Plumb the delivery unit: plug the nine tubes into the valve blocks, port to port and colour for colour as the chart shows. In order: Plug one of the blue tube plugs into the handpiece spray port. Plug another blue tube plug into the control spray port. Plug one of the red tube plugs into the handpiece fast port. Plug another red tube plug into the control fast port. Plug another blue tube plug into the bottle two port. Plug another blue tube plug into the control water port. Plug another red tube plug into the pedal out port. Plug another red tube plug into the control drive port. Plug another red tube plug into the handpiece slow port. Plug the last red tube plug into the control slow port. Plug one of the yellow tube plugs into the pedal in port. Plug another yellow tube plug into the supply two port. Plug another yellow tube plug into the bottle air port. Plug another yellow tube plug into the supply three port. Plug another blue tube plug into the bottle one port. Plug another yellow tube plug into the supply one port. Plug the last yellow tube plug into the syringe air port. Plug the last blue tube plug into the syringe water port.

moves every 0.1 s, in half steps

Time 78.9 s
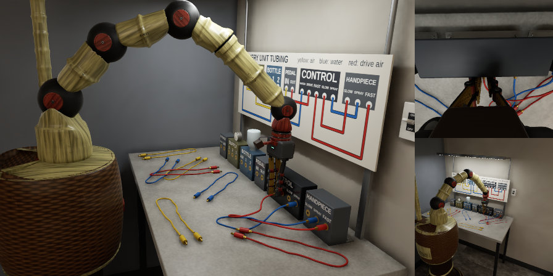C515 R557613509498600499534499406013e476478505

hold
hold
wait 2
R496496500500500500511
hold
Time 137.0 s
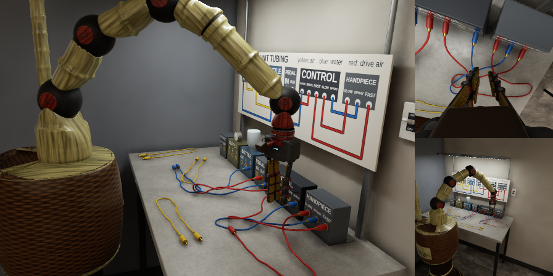C515 R548601471501600500568500426023e467468485

R432498499500422502500
R432500499498420502500
R434500499498420500500
R432502499500420500500
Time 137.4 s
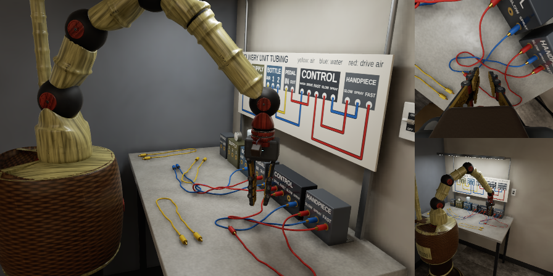C515 R534602470501600500597499476023e460461485

R430504499500422500500
R428506499498424500500
R428508499498434500500
R434508499500452502500
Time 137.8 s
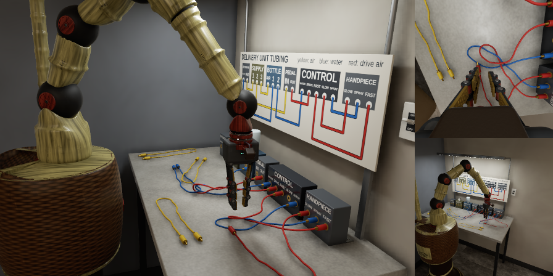C515 R519604469501600500596499527023e452456485

R452506499500472502500
R476502500500488502500
hold
Re512496501
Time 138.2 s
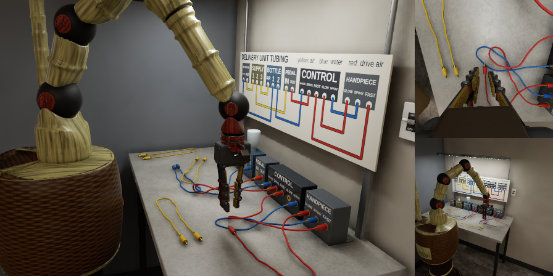C515 R515605469500600500594500535023e450455484

hold
hold
hold
R502512494
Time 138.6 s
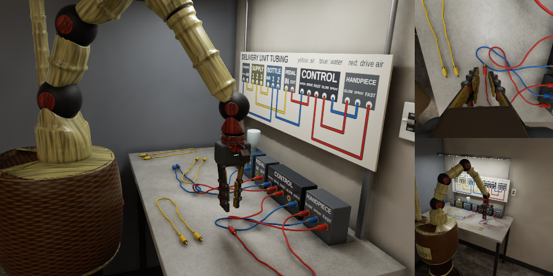C515 R515605469500600500594500535023e451454484

R505530486
R509548479
R511556479498500498500
R505554486
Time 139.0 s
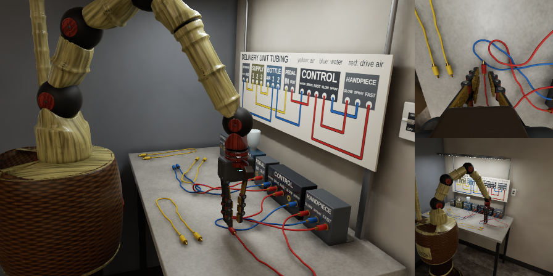C515 R518617465500600500594500535023e457461481

R500542494
R498530498
R498520500
R498508502
